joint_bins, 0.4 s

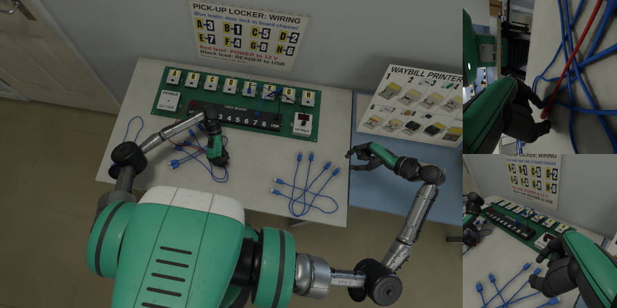R joints -1 73 35 88 121 -89 -11, 420 -435 221, -19 60 -78, 93 35 4, 11, tips 15 28 124, 15 66 125, 7 43 74, -10 40 66, -21 40 59. L joints 70 22 -70 76 112 -103 -154, 410 -7 16, -17 -60 -78, 96 -28 0, 11, tips 15 -29 124, 15 -66 126, 6 -43 74, -10 -40 66, -21 -39 59. Torso joints 207. Base. Camera 98 -89 1061, 31 6 -95, 17 -98 0

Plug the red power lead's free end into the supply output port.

128 128 127 128 128 128 128 31 128 128 128 128 128 128 128 128 128 128 128 128 128 128 128 127 127 127 125 127 128 126 28 128 128 128 128 130 128 128 128 128 128 128 128 128 128 128 128 128 128 128
